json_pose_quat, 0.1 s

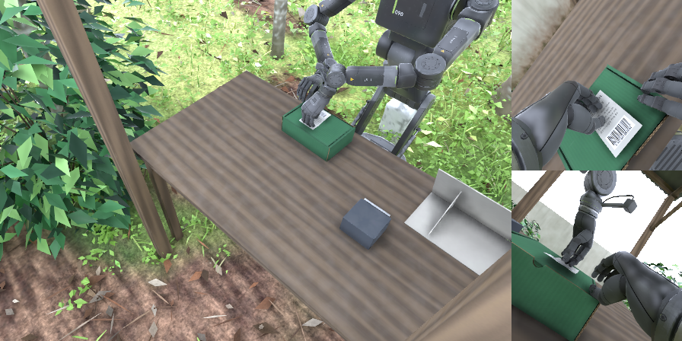R 467 -144 897, 78 17 -60, 58 13 80, 14, tips 15 37 122, 21 66 125, 4 65 125, -13 66 121, -28 68 109. L 531 -59 899, -27 0 -96, -90 35 25, 15, tips 15 -32 125, 21 -62 126, 4 -62 125, -13 -62 122, -27 -64 109. Base. Camera 1454 579 1898, -44 -46 -77, -72 69 -1
{"right": {"position": [0.467, -0.144, 0.897], "rotation": [0.282, 0.561, 0.696, 0.349], "gripper": 0.014, "thumb": [0.015, 0.037, 0.122], "index": [0.021, 0.066, 0.125], "middle": [0.004, 0.065, 0.125], "ring": [-0.013, 0.066, 0.121], "little": [-0.028, 0.068, 0.109]}, "left": {"position": [0.531, -0.059, 0.899], "rotation": [0.110, 0.564, -0.815, -0.079], "gripper": 0.015, "thumb": [0.015, -0.032, 0.125], "index": [0.021, -0.062, 0.126], "middle": [0.004, -0.062, 0.125], "ring": [-0.013, -0.062, 0.122], "little": [-0.027, -0.064, 0.109]}, "base": [0.000, 0.000, 0.000]}

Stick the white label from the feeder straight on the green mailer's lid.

{"right": {"position": [0.468, -0.145, 0.885], "rotation": [0.281, 0.561, 0.696, 0.348], "gripper": 0.037, "thumb": [0.015, 0.013, 0.126], "little": [-0.028, 0.067, 0.109]}, "left": {"position": [0.524, -0.055, 0.891], "rotation": [0.119, 0.563, -0.813, -0.093], "gripper": 0.026, "index": [0.022, -0.068, 0.127], "middle": [0.003, -0.078, 0.130], "little": [-0.027, -0.065, 0.109]}}
